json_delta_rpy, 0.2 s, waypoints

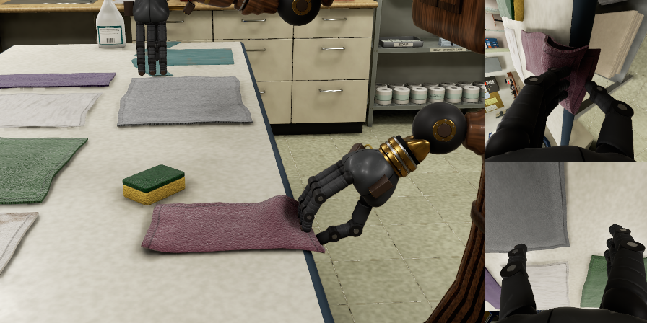R 698 -237 154, 0 0 -100, 0 100 0, 126, tips 0 -75 145, 23 74 147, 0 74 147, -23 74 147. L 439 296 16, 79 -3 -61, -61 1 -79, 25, tips 0 41 145, 23 -2 147, 0 -2 147, -23 -2 148. Camera 606 1095 433, -7 -93 -37, -100 8 -1

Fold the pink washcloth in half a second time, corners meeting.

{"right": {"position": {"x": 0.7, "y": 0.4, "z": -0.1}}, "left": {"position": {"x": 0.9, "y": 0.9, "z": -3.6}, "rotation": {"roll": -0.2, "pitch": -1.7, "yaw": 0.0}, "grip": 0.15, "thumb": {"thumb_x": 0.0, "thumb_y": -5.0, "thumb_z": 0.0}, "index": {"index_x": 0.0, "index_y": 1.6, "index_z": -0.2}, "middle": {"middle_x": 0.0, "middle_y": 1.6, "middle_z": -0.3}, "ring": {"ring_x": 0.0, "ring_y": 2.3, "ring_z": -0.5}}}
